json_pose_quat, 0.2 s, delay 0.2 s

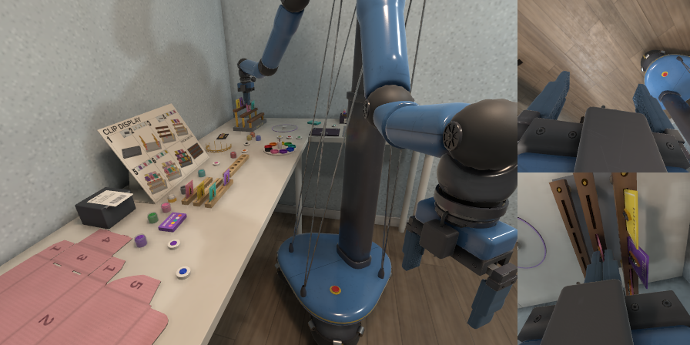R 134 -792 154, 0 0 -100, 73 -69 0, 5. L 307 677 146, 0 0 -100, 0 -100 0, 94. Base. Camera 626 856 473, -28 -86 -43, -94 34 -7
{"right": {"position": [0.134, -0.792, 0.154], "rotation": [0.000, 0.919, 0.395, 0.001], "gripper": 0.005}, "left": {"position": [0.307, 0.677, 0.146], "rotation": [0.000, -1.000, 0.000, 0.000], "gripper": 0.094}, "base": [0.000, 0.000, 0.000]}

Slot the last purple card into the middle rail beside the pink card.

{"right": {"position": [0.129, -0.788, 0.154], "rotation": [0.001, 0.919, 0.395, 0.001], "gripper": 0.008}}
